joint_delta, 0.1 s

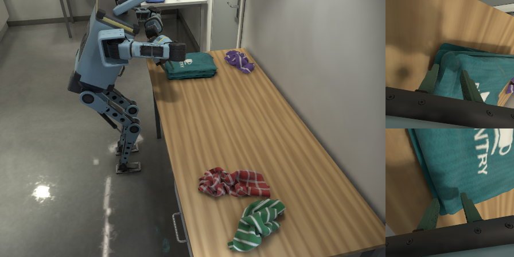R joints 120 23 -107 137 55 -91 31, 379 -74 844, 44 -2 -90, 90 -5 44, 42. L joints 105 35 -94 140 -132 96 10, 391 113 846, 44 -2 -90, 90 -5 44, 42. Torso joints 377. Base. Camera 121 -1944 1893, 17 75 -64, 98 -22 0

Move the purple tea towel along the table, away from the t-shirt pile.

R516512531497563511474500 L523499526493575500490500
